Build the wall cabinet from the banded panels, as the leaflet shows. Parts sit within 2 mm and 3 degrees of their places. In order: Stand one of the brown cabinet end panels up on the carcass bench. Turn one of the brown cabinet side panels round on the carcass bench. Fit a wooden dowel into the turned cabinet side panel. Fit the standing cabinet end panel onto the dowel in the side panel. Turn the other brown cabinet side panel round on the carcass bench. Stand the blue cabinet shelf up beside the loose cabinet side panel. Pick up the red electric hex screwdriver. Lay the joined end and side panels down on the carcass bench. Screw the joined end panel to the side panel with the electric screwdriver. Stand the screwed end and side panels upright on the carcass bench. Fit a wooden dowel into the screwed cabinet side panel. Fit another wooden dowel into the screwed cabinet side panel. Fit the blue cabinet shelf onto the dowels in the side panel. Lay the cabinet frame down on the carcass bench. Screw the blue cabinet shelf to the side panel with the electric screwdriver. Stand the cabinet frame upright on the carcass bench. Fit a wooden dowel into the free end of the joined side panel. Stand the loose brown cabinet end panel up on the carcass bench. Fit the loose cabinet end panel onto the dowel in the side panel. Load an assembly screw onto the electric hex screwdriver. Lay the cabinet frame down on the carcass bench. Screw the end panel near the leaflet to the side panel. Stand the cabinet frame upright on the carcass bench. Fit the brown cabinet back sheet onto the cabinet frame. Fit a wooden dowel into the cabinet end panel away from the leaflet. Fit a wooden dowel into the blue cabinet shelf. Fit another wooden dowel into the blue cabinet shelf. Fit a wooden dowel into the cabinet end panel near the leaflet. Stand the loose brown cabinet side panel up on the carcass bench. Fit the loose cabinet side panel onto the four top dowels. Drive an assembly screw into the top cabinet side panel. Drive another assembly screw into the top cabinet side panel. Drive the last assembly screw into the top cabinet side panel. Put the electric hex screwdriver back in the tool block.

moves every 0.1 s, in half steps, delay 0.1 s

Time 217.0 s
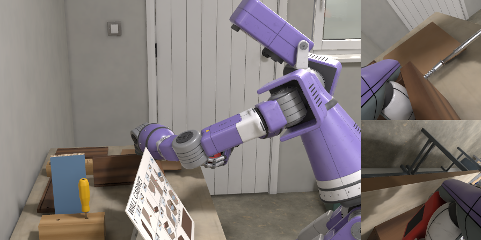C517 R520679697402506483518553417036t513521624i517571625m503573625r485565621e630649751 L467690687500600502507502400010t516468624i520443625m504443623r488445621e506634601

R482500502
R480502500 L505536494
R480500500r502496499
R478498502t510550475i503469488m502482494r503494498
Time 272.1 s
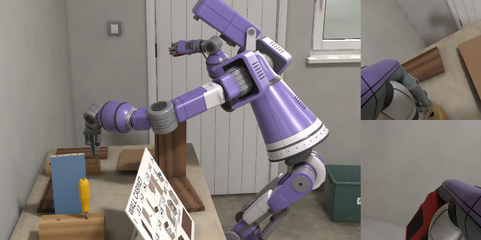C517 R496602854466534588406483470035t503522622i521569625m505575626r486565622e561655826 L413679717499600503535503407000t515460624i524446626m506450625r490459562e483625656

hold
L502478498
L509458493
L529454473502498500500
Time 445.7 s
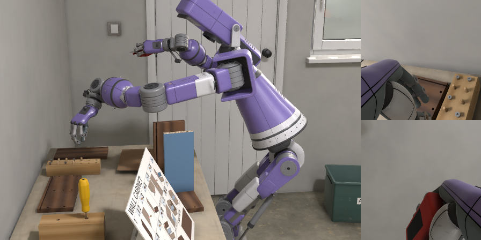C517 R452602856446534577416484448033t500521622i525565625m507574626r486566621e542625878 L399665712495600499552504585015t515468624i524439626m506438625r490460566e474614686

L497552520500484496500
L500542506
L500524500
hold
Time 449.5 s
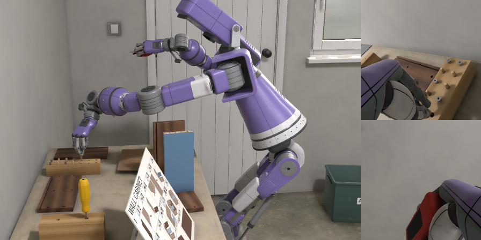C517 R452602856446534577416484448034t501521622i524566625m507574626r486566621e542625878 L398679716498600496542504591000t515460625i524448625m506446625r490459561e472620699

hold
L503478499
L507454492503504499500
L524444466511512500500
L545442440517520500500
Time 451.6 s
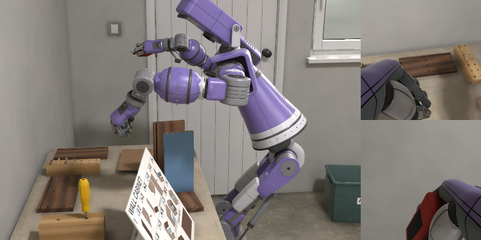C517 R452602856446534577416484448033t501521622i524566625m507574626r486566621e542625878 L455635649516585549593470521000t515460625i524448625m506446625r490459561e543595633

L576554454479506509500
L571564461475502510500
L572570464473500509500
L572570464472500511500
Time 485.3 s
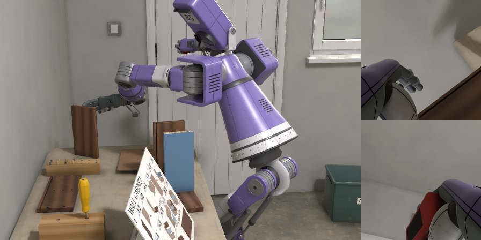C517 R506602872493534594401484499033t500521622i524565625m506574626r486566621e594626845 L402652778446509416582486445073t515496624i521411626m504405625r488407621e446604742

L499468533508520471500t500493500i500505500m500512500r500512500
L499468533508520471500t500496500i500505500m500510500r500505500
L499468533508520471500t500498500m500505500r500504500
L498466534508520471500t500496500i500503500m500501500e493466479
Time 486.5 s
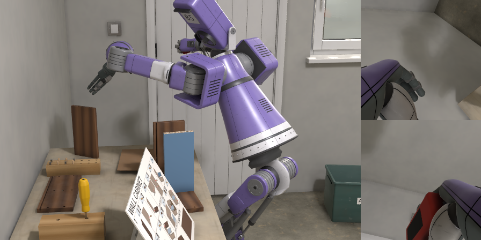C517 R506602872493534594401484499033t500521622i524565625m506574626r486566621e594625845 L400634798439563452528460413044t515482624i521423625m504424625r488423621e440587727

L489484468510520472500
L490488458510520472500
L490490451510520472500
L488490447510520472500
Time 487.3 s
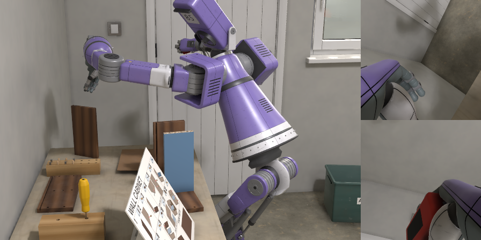C517 R506602872493534594401484499033t500521622i524565625m506574626r486566621e594625845 L397629781461590480484472405044t515483624i521423625m504424625r488423621e434590701

L487492446508520471500e500504474
L487490446510520472500
L487492446510520472500
L487496446510520472500
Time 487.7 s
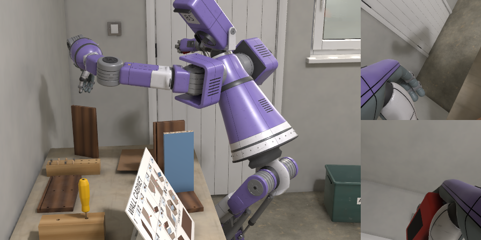C517 R506602872493534594401484499033t500521622i524565625m506574626r486566621e594626845 L395627770479597492464485408044t515483624i521423625m504424625r488423621e434592695

L488512454507518475500
L490528461506514479500
L495536478503508487500
L497534490
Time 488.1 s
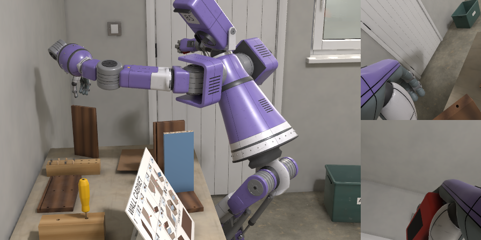C517 R506602872493534594401484499033t500521622i524565625m506574626r486566621e594626845 L393630760498600500450499413044t515483624i521423625m504424625r488423621e434596696

L501522498
hold
L500500500
hold
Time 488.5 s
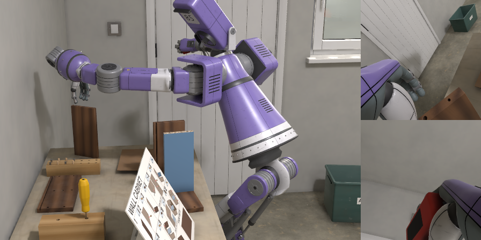C517 R506602872493534594401484499033t500521622i524565625m506574626r486566621e594626845 L392634759500600500450500414044t515483624i521423625m504424625r488423621e433598696

L500502500t500498500i500502500m500503500r500503500
L499518502t500496500i500504500m500505500r500505500
L497534500500502500500i500504500
L498544499t500495500i500502500m500501500
L500548500t501481496i500510498m500505498
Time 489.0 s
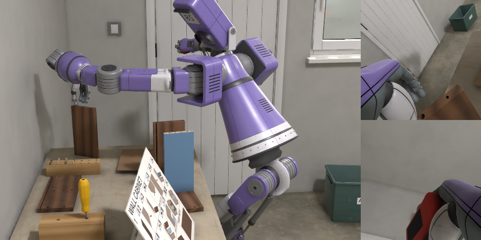C517 R506602872493534594401484499033t500521622i524565625m506574626r486566621e594626845 L392638759500600500449500414037t515480624i521427625m504428625r488427621e433600696

L500548500t500501500i500500501m500501500e502518494
L500552500t501490498i500507499m500504499e501514496
L500552500t499509502i500496501m500498501
L500550500
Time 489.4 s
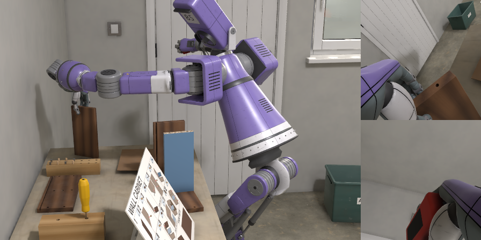C517 R506602872493534594401484499033t500521622i524565625m506574626r486566621e594626845 L392649759500600500449500414026t515472623i521431625m504431625r488428621e433604695

L500540500i500496501
L500532500i500499500
L500518500
hold
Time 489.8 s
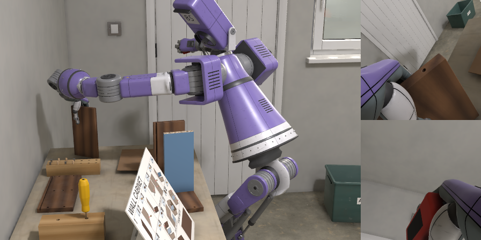C517 R506602872493534594401484499033t500521622i524565625m506574626r486566621e594626845 L392659759500600500449500414034t514478624i521429626m504429625r488428621e434608696

hold
Lt501497500i500503500m500503500r500502500
Lt501495500i500505500m500505500r500505500
Lt500495500m500505500
Lt500496500i500505500m500505500r500505500
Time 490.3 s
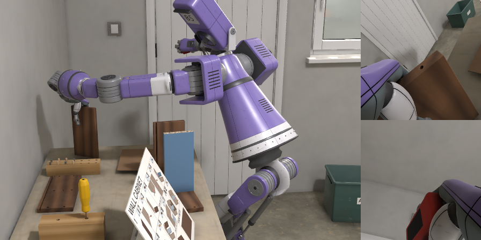C517 R506602872493534594401484499033t500521622i524565625m506574626r486566621e594626845 L392659759500600500449500414029t515475624i521432625m504431625r488430621e434609696

Lt500496500i500505500m500505500r500505500
Lt500496500i500505500m500505500r500505500
Lt500496500i500505500m500505500r500505500
Lt500496500i500505500m500505500r500505500
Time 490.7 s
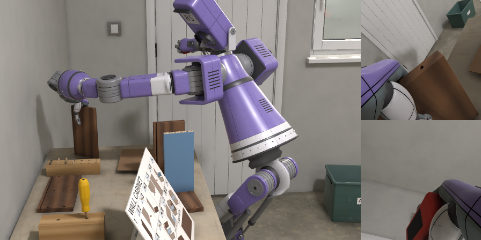C517 R506602872493534594401484499033t500521622i524565625m506574626r486566621e594626845 L392659759500600500449500414018t515470624i521438625m504438625r488436621e434609696

Lt500496500i500501500m500505500r500505500
Rt512549477 Lt500501500m500505500r500505500
Lt501492498i500505499m500502499r500506500
Lt501483495i499510497m500503498
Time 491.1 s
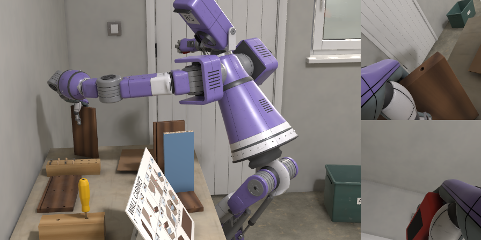C517 R506602872493534594401484499033t500521622i524565625m506574626r486566621e594626845 L392659759500600500449500414014t515469625i521440626m504442626r488443622e434608696

Lt502476492i499513496m500504497
Li499512495m500505497r500504498
Lt502477492i500514495m500507497
Lr501504498
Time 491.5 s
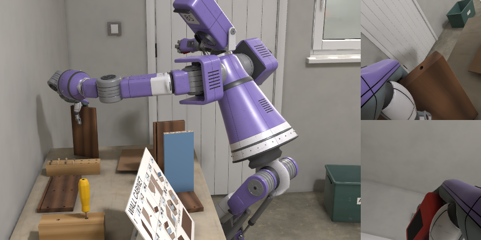C517 R506602872493534594401484499033t499522622i524565625m506574626r486566621e594626845 L392659759500600500449500414011t515467625i521441626m504442625r487445622e434609696

hold
L500498500
L501482498
L501460498
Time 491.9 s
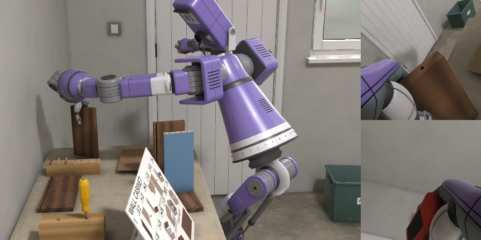C517 R506602872493534594401484499033t499522622i524565625m506574626r486566621e594626845 L392659759500600500449500414011t516468625i522441626m504443625r488446622e434608696

L500436497
L503420493t500477492m500505498r500502499
L515422468499496502500
L529438438497490500500e512474415
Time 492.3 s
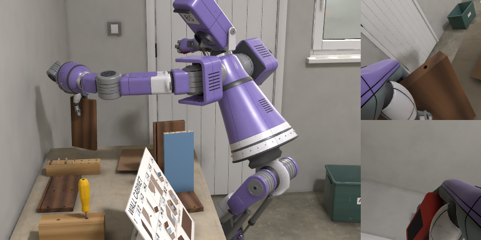C517 R506602872493534594401484499033t499522622i524565625m506574626r486566621e594626845 L392647758500600500449500414011t516468625i522441626m504443625r488446621e433604694

L536454416498488499500e524482393
L540464409498488499500e531490394
L542468406498488499500e540496396
L542468408497488498500e541492407
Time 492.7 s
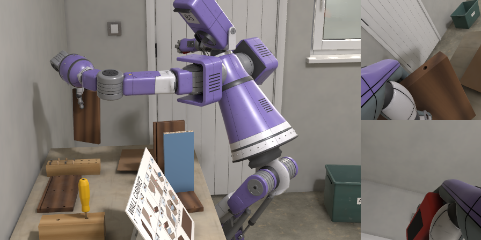C517 R506602872493534594401484499033t499522622i524565625m506574626r486566621e594625845 L400636742499600498456498410011t516468625i522441626m504443625r487445621e438600673

L540470409496488499500
L536472416497490500500
L527476440498492499500
L518486461
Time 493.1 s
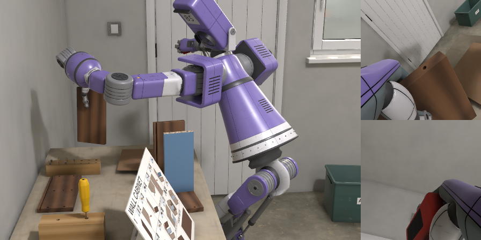C517 R506602872493534594401484499033t499522622i524565625m506574626r486566621e594626845 L408630722498600496464496407011t516468625i522441626m504443625r487445621e448599654

L509492482498498499500
L502496494
hold
hold
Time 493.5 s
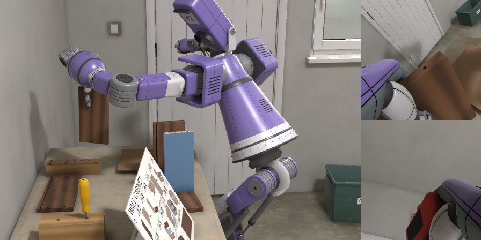C517 R506602872493534594401484499033t499522622i524565625m506574626r486566621e594626845 L411628717499600495467495406011t516468625i522441626m504443625r487445621e451599650

hold
B495501500
B485503500
Lt499477491 B474505501
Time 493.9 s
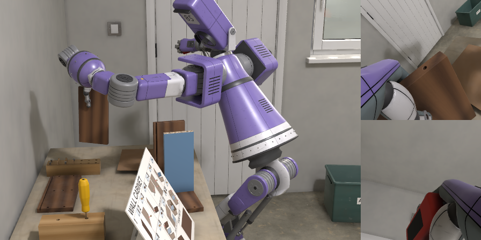C517 R506602872493534594401484499033t499522622i524565625m506574626r486566621e594626844 L411628717499600495467495406011t516468625i522441626m504443625r487445621e451599650

B465508501
B456510501
B449511501
B444511502
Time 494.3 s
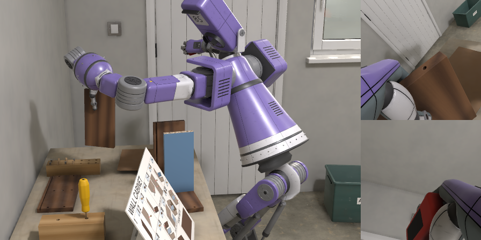C517 R515602860493534594401484498033t499522622i524565625m506574626r486566621e603626832 L420628705500600495467495406011t515468625i522441626m504443625r487445621e460599638

B440512502
B437513502
B436514502
B436514502
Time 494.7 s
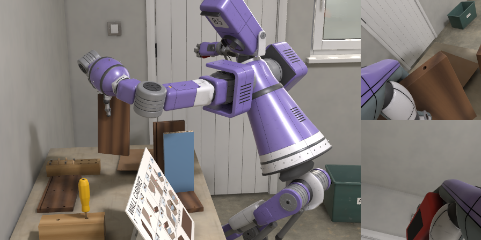C517 R531602839492534594401484498033t499522622i524565625m506574626r486566621e619626811 L437628682499600495467495406011t515468625i522441626m504443625r487445621e478599616

B438513501
B442512501
B448511502
B455509502
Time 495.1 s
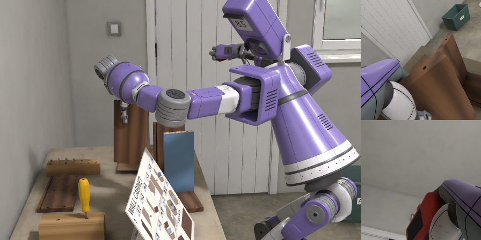C517 R548601816492534594401484497033t499522622i524565625m506574626r486566621e636626790 L454628659499600496468496405011t515468625i522441626m504443625r487445621e495599593

Li498515494m501506497 B465507501
B473506500
B483504500
B493501500
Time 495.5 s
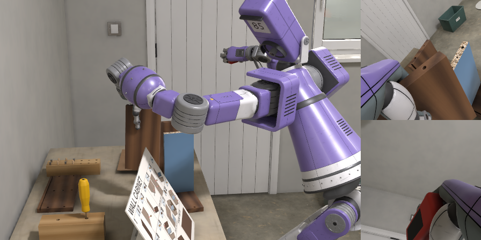C517 R558602802492534594401484497033t499522622i524565625m506574626r486566621e646626776 L465628645499600495468496405010t515467625i521441626m504443625r487445621e506599579

hold
hold
hold
hold
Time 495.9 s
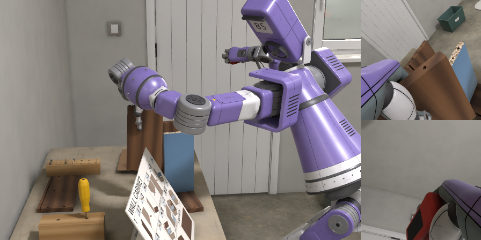C517 R559602802492534594401484497033t499522622i524565625m506574626r486566621e647626775 L466628645499600495468495405010t515467625i520441626m504443625r487445621e507599578

hold
hold
hold
L516500490500494500500
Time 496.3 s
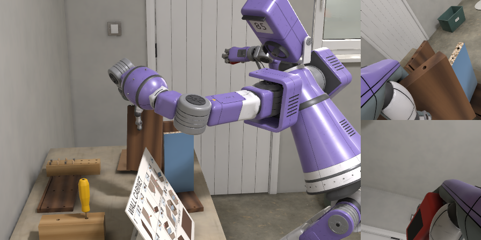C517 R559602801492534594401484497033t499522622i524565625m506574626r486566621e647626775 L466628644499600495468495405010t515467625i520441626m504443625r487445621e507599578

L535504480500488500500
L554508466503480500500
L567510459503474500500
L575510456503470500500
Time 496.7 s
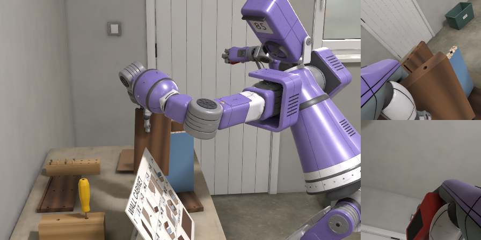C517 R559602801492534594401484497033t499522622i524565625m506574626r486566621e647626775 L475630639500600496479496402010t515467625i520441626m504443625r487445621e515600571

L581512453503468500500
L582512451506470499500e610516443
L577516454506472499500
L561530464503476500500
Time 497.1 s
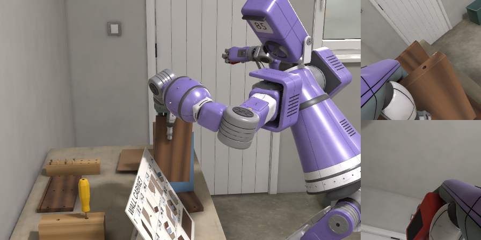C517 R559602801492534594401484497033t499522622i524565625m506574626r486566621e647626775 L492632629499600499502499400010t515467625i520441626m504443625r487445621e537602556

L544544474501484498500
L521542487500492497500
L505532494
L500516500500500500500
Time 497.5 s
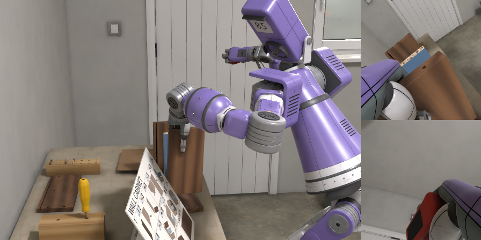C517 R559602801492534594401484497033t499522622i524565625m506574626r486566621e647626775 L500641624500600500513500401010t515467625i520441626m504443625r487445621e554604551

Rt514549477 L500504500
hold
hold
L500510500500502497500
